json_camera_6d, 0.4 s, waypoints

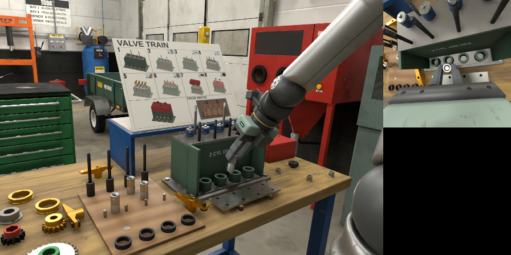R 115 76 761, -47 72 50, 81 13 57, 21. Base. Camera 366, 4 -97 -26
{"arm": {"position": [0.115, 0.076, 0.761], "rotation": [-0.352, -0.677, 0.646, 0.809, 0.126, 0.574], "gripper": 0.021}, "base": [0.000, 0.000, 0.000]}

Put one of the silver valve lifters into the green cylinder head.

{"arm": {"position": [0.130, 0.078, 0.811], "rotation": [-0.567, -0.693, 0.446, 0.720, -0.154, 0.676], "gripper": 0.000}, "base": [0.000, 0.000, 0.000]}
